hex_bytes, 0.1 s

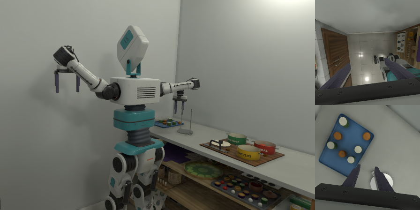R 225 388 2130, 0 100 0, 92 0 -40, 53. L -585 165 1504, 0 100 0, 68 0 73, 128. Base. Camera 527, 1 15 99, 100 -6 0

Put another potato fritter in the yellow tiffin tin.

80480A80280080080095F800800800800800800000870804865
